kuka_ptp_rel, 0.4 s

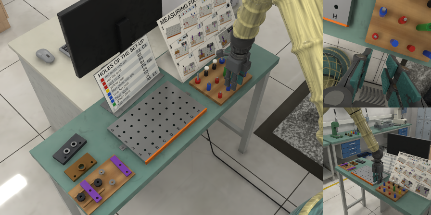R joints 135 21 -33 108 23 -26 -51, 566 -624 130, 0 0 -100, -14 -99 0, 30. Torso joints 767. Camera 223 310 1212, 37 -49 -79, -82 -58 -3

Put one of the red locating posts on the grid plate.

PTP_REL {A1 -4.93, A2 -0.65, A3 3.24, A4 -4.28, A5 0.64, A6 -0.01, A7 4.34}
